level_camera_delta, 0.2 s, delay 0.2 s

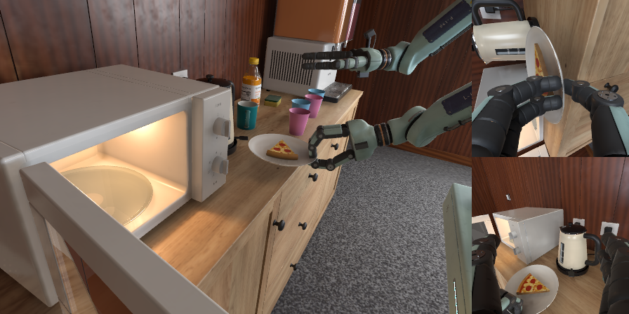R 259 146 901, -97 7 -23, -22 14 97, 152, tips 0 -92 177, 15 90 178, -15 90 178. L 232 369 772, -88 41 22, 40 91 -10, 0, tips 0 27 179, 15 7 159, -15 7 158. Camera 448, 3 46 89, 100 -7 0

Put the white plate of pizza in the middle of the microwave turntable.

R500500500500500500500 L501497500500500501500t500466484i500509494m500510494
